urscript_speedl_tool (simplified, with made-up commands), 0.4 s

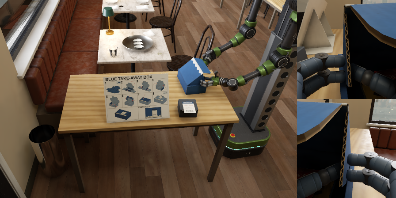R 369 1065 1687, -95 4 -31, -32 -14 94, 0, tips 0 -10 128, 12 9 131, -12 6 129. L 411 1065 1470, -100 5 -7, -6 14 99, 0, tips 0 8 128, 12 -9 130, -12 -7 129. Base. Camera 1173, 2 65 76, 100 -3 0

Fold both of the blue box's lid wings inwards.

right: speedl(in_tool([0.000, -0.001, 0.000, 0.00, 0.00, 0.00]), a=5)
right: rq_move(229)
right: set_thumb([0.000, -0.025, 0.004])
right: set_index([0.000, 0.035, 0.009])
right: set_middle([0.000, 0.026, 0.004])
left: speedl(in_tool([0.000, 0.000, 0.000, 0.00, 0.00, 0.00]), a=5)
left: rq_move(255)
left: set_thumb([0.000, 0.000, 0.000])
left: set_index([0.000, 0.006, -0.008])
left: set_middle([0.000, 0.000, 0.000])
set_base([0.000, 0.000, 0.000])
